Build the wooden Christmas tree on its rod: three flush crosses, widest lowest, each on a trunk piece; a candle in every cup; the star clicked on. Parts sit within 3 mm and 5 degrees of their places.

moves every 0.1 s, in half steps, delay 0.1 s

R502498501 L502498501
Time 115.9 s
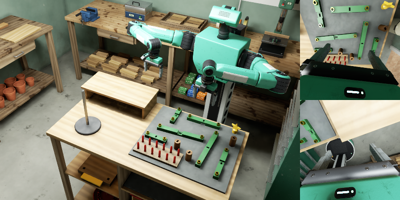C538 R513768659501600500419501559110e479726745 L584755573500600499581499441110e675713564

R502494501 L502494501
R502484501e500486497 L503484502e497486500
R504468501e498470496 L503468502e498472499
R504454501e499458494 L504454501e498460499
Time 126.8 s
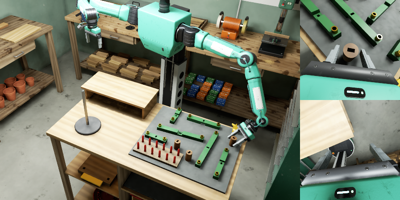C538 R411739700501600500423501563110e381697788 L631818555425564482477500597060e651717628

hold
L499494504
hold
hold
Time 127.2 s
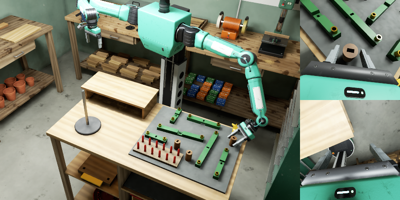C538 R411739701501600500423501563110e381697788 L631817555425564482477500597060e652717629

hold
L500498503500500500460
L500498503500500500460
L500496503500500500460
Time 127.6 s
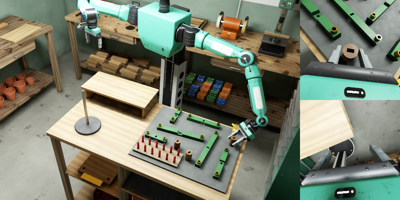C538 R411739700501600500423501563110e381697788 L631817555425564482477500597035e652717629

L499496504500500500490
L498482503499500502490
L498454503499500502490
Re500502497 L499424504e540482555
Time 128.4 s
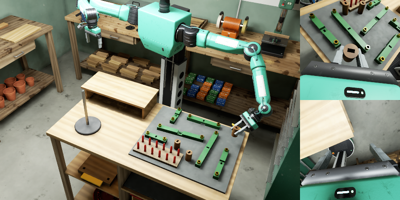C538 R411739701501600500423501563110e381697788 L631788555425564482476500597034e664711646

L473392504499498502500
L457400509499494502500
L438410514502494501500
L419426517502492501500
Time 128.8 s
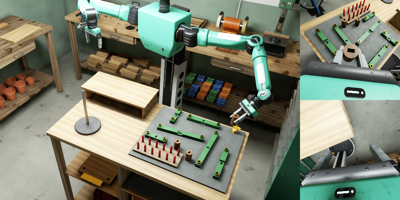C538 R411739701501600500423501563110e381697788 L620768557426564479472500596034e668704656

L407446517499490502500e507484523
L400462520499490502500e505490517
L394474520499490502500e499482504
L393482522499488502500e495480493
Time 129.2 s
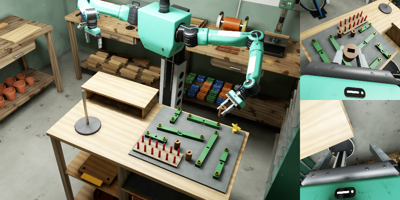C538 R411739700501600500423501563110e381697788 L597761561428564473464500593034e668700659

L393484522502488501500
L393484522502488501500
L393486522499488502500
L393486522499488502500
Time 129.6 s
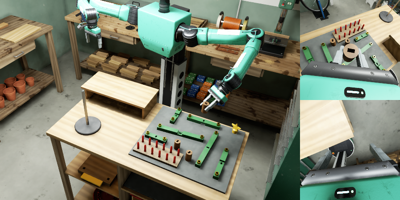C538 R411739700501600500423501563110e381697788 L577759564431564467457500590034e666695655

L393486522500488500500e470470451
L396486522500490500500e468480447
L401486521500490503500e467488445
L404486521502490501500e468506441
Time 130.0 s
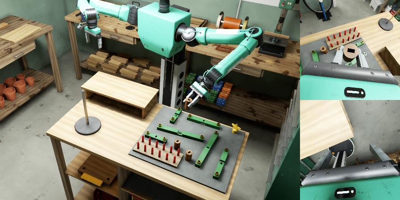C538 R411739700501600500423501563110e381697788 L554756568434564461450500586034e659689644

L403488522502490501500e469544437
L401488521500488500500
L398486518500488500500
L397484517499488502500
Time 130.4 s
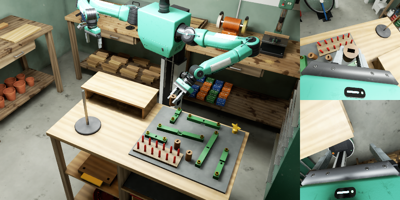C538 R411739701501600500423501563110e381697788 L529754572438564456442500581034e652706629

L394484517499488502500
L394484520500486500500e393644419
L393486522500486500500e375626426
L393486522498488499500e360602434
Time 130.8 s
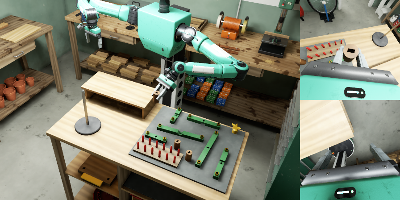C538 R411739700501600500422501563110e381697788 L509751575441564450435499576034e631735613

L393486522498490499500e359572443
L393484522500488500500e355548451
L394486523500488500500
L394486523497488500500
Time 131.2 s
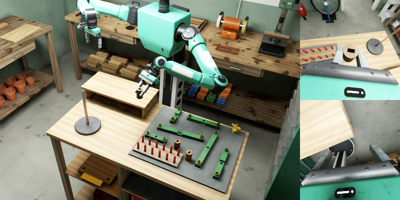C538 R411739701501600500423501563110e381697788 L482748580447564444428500569034e600748602

L396486522497488500500
L396486522500488500500
L396486522500490500500
L397486520500490500500
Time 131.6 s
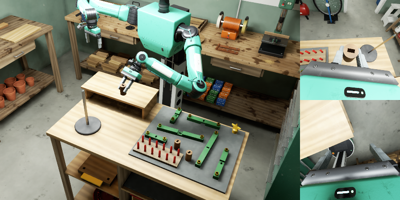C538 R411739701501600500423501563110e381697789 L458746584452564440422501562034e570751600

L396486522500488500500e385470503
L396486522499488502500e394436497
L397486520499488502500e404416498
L400486520502490501500e404416508
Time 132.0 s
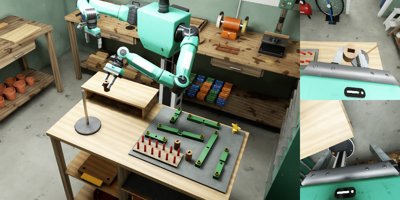C538 R411739701501600500423501563110e381697789 L435743589458563435416501555034e546739600

L400486520502490501500e398422521
L398486518502488501500e394436536
L397486520500488500500e392442549
L397488520500490500500e394444559
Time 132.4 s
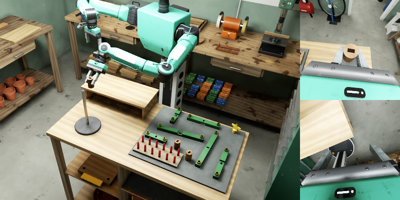C538 R411739701501600500423501563110e381697789 L411740593465564432412501547034e523724608

L401488518500490503500e398444567
L411492516500490503500e406454573
L443510511
L473528504502498501500
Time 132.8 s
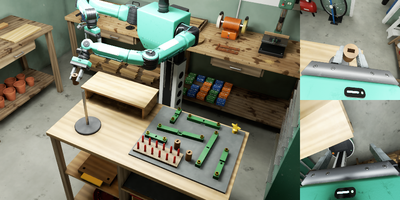C538 R410739701501600500423501563110e381697788 L395740596468563429409501541035e505715621

L497524498
hold
hold
hold
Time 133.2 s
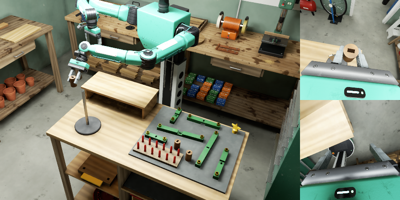C538 R411739701501600500422501563110e381696788 L394743595468564430409500541035e504717622

hold
L502498501
L506498499
L508498499
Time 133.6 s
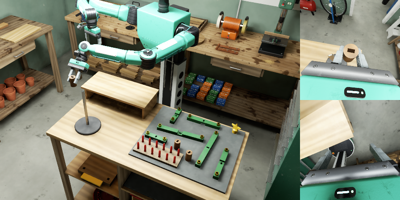C538 R411739701501600500423501563110e381697789 L394744596468564430409500541035e504717622

hold
hold
hold
L510500498500492500500
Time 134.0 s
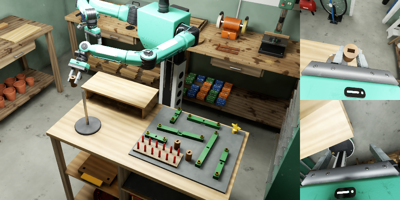C538 R411739701501600500423501563110e381697789 L394744596469564430409500541035e504717622

L518500494500484500500e493488509
L522500492500480500500e488478511
L523496490500478500500e486484514
L525498492500480500500
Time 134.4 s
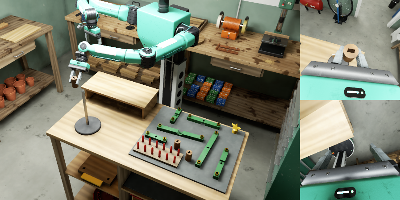C538 R411739701501600500423501563110e381697789 L398744594478564426404500528035e502713623

L522498492500480500500
L523500490500478500500
L523500493500478500500e485492516
Re500500497 L523500493498480499500e485482516
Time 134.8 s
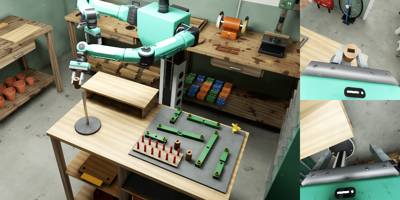C538 R411739701501600500423501563110e381696788 L402744592492564423401500511035e501713625

L523498493500480500500e488488516
L523500493500478500500e488500518
L523498493500478500500
L523500493500480500500
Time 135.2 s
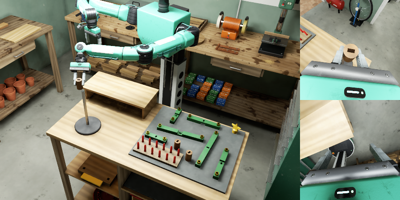C538 R411739701501600500423501563110e381696789 L406745590503564423400500497035e498711628

L522502495500480500500e484498520
L519510495500484500500e489496517
L514516496500490500500e489500514
L508520499
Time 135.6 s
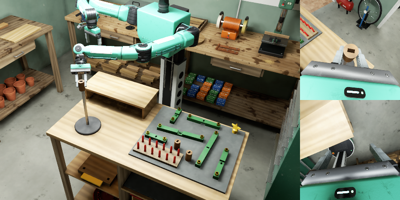C538 R411739701501600500423501563110e381697789 L409748589512564424401500485035e497710630

L506522502500498500500
L504514501
L503502500
hold
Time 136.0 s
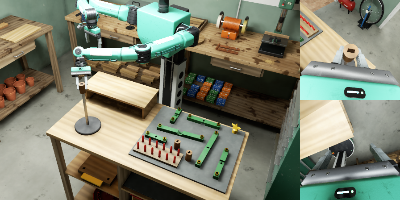C538 R411739701501600500423501563110e381696788 L409750589512564424401500484035e496712630

hold
L504522501
L504550501
L504566501
L504570501
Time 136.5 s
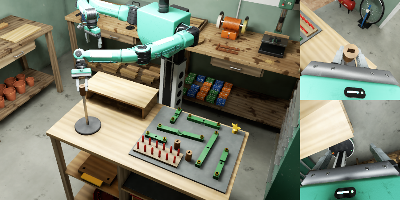C538 R411739701501600500423501563110e381696788 L409760589512563424401500484035e496717631

L504574501
L504572501
L504572501
L504574501
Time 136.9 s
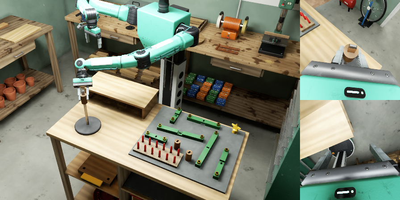C538 R411739701501600500423501563110e381696788 L410776589513563424401501484035e495726633

L504574501
L504572501
L504572501
L504572501
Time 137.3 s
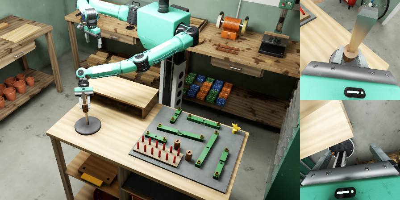C538 R411739701501600500423501563110e381696788 L409793589513563424401501484035e493735639

L504572501
L504570501
L504560501
L504538501
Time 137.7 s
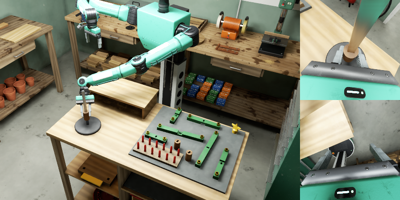C538 R411739701501600500423501563110e381696788 L409808589513563424401501484035e489744650

L504514501
hold
hold
hold
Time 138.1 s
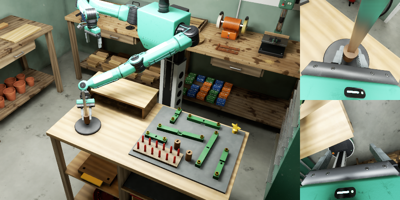C538 R411739701501600500423501563110e381696788 L410811589513563424401501484035e488745655

R503504500 Le507502485
R503512500 Le511506473
R503520500e498524499 Le512508466
R503526500e498530499 Le511512468
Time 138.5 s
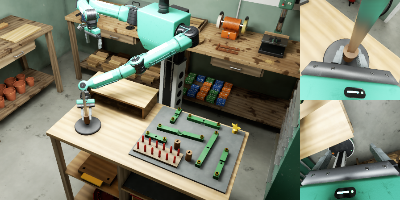C538 R411742701501600500423501563110e381699788 L409811589512563424401501484035e490746649

R502530501e498536499 Le510514472
R503532502e498536499 Le508516478
R504532501e500534497 Le505516484
R504528501e500530497 L504494501e502514488
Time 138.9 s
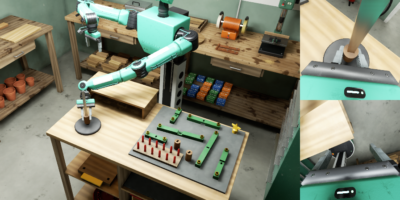C538 R411749701501600500423501563110e381707789 L409811589512563424401501485035e492750642

R503520500e500524497 Le500510497
R504512501e499516494 L504496501
R504504501
hold
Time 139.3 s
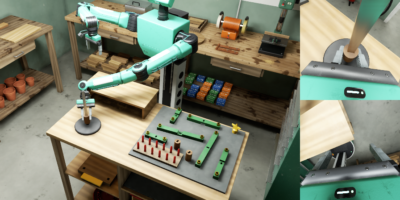C538 R411752701501600500423501563110e381710788 L409811589512563424401501485035e493751641

hold
hold
L504506501500500503500
L504516501
L504520501
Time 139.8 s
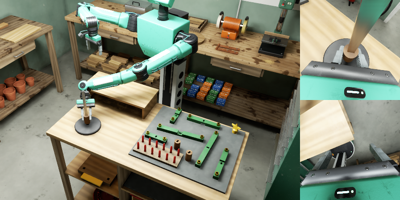C538 R411752701501600500423501563110e381710788 L410812589512564424401500484035e493752641

L504518501
L504516501
L504516501
R503498500 L504510501
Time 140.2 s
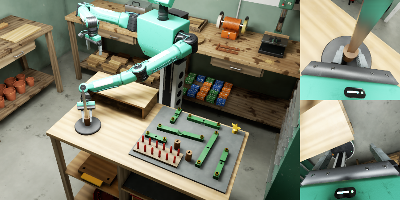C538 R411752701501600500423501563110e381710788 L410816589512563423401500484035e492754644

hold
hold
L504510501503500502521
hold
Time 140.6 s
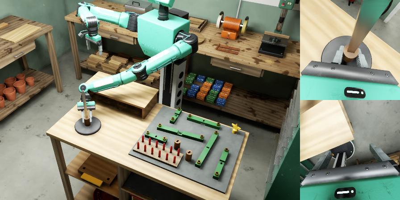C538 R411752701501600500423501563110e381710788 L409816589512563423401500484036e491754644

hold
L504494501500500500500
L505490507
L502480522
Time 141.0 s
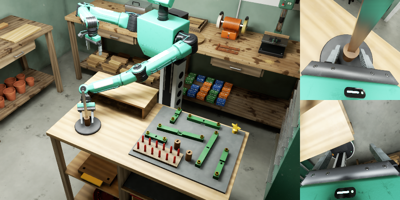C538 R411752701501600500423501563110e381710788 L409817589512564424401500484056e492754644

L500464536
L499448543
L499432540
L501412524
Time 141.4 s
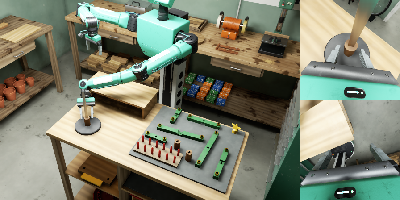C538 R411752701501600500423501563110e381710788 L408807597511564424401499485056e493749639

L502398510
L504392501
L504390498
L506390499500500500500
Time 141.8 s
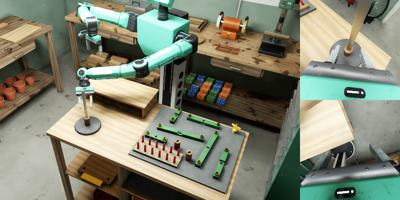C538 R411752701501600500423501563110e381710788 L408784599511564424401499485056e494736634

L508392499
L512392497500504500500
L522396495500508500500
L543404491503514500500
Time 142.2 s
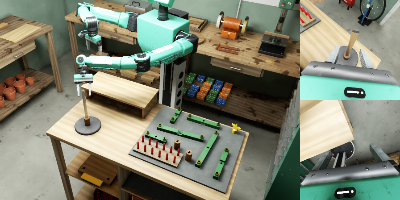C538 R411753701501600500423501563110e381710788 L409764598510564424401499487056e498723628

L560418489503522500500
L578442483503528500500
L589470482504534501500
L595498481506536499500
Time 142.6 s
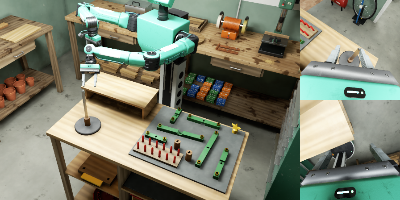C538 R411752701501600500423501563110e381710788 L425748595493566425400499509056e519715610

L595516481506536499500
L593530483504536498500
L595538484505536497500
L597544485507536498500
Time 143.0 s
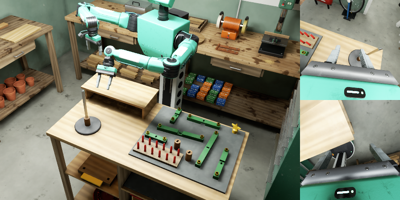C538 R411752701501600500423501563110e381710789 L443753592476568431405500532056e547719597

L597544485506536499500
L597544485504536498500
L595542484505536497500
L597542485505538497500
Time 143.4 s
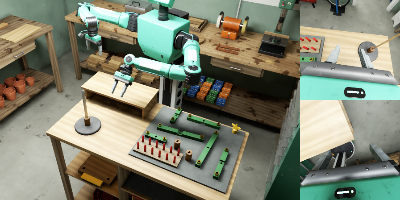C538 R411752701501600500423501563110e381710789 L463762588460571442418500557056e578725592

L597540485504538498500
L597542488504536498500e637510528
L595540487502536497500
L595540487502536497500
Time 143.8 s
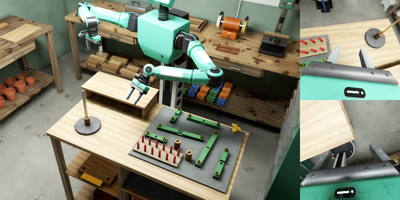C538 R411752701501600500423501563110e381711789 L484772585447573457437499578056e609728598

L597540488502536497500
L597540488502536497500
L595538487501536496500
L597540485501536496500
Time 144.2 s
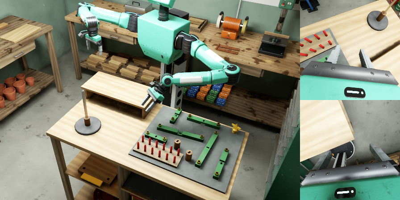C538 R411752701501600500423501563110e381711789 L508782581439576476463499593056e632730610

L598542486501536496500
L598540486499536494500
L597540488499538494500
L598540489499538494500
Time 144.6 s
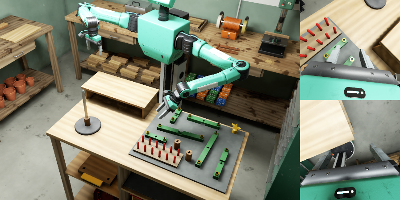C538 R411752701501600500423501563110e381711788 L526790578438578492486500599056e645729621

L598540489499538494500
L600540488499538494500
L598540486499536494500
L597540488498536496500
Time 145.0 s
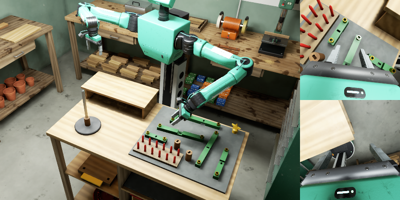C538 R411752701501600500423501563110e381711788 L551800575441580511518499598056e651728627

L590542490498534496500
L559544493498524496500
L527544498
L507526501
